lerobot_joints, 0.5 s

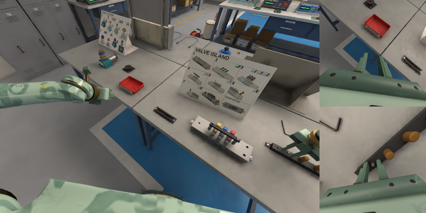R joints 39 72 -54 76 102 -80 -96, 403 -558 36, 0 0 -100, -87 -49 0, 24. L joints 87 71 -103 123 53 -65 -90, 502 320 177, 64 1 -77, 0 -100 -1, 30. Torso joints 350. Base. Camera 136 11 600, 61 9 -78, 15 -99 0
{"right_j1.pos": 39.1, "right_j2.pos": 72.0, "right_j3.pos": -54.1, "right_j4.pos": 75.8, "right_j5.pos": 101.8, "right_j6.pos": -79.7, "right_j7.pos": -96.2, "right_grip.pos": 21, "left_j1.pos": 86.9, "left_j2.pos": 70.8, "left_j3.pos": -102.5, "left_j4.pos": 123.1, "left_j5.pos": 53.2, "left_j6.pos": -65.3, "left_j7.pos": -89.8, "left_grip.pos": 28, "t1.pos": 350.5, "forward.pos": 0.0, "left.pos": 0.0, "turn_left.pos": 0.0}

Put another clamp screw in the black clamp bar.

{"right_j1.pos": 39.3, "right_j2.pos": 72.5, "right_j3.pos": -54.0, "right_j4.pos": 76.5, "right_j5.pos": 102.1, "right_j6.pos": -80.2, "right_j7.pos": -95.7, "right_grip.pos": 0, "left_j1.pos": 86.9, "left_j2.pos": 70.8, "left_j3.pos": -102.5, "left_j4.pos": 123.1, "left_j5.pos": 53.2, "left_j6.pos": -65.3, "left_j7.pos": -89.8, "left_grip.pos": 28, "t1.pos": 350.5, "forward.pos": 0.0, "left.pos": -0.1, "turn_left.pos": 0.0}
